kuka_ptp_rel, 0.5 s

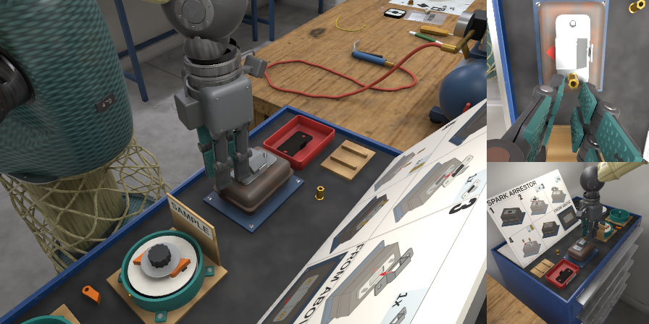R joints 161 13 13 106 -19 -58 139, 680 -202 91, 1 0 -100, 86 -51 1, 19. Torso joints 483. Camera 894 -516 438, -38 64 -67, 88 47 -5

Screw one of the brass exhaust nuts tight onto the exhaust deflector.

PTP_REL {A1 -6.54, A2 11.45, A3 12.60, A4 -2.89, A5 -15.46, A6 -7.13, A7 -45.01}
GRIP(14.3)
